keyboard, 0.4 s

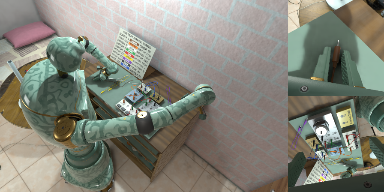R 248 771 558, -27 92 28, -73 0 -68, 110. L -332 1114 1081, -77 64 5, 6 0 100, 20. Base. Camera 1948, 6 77 63, 100 -7 0

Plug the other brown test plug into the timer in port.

L> a1 f1 x20
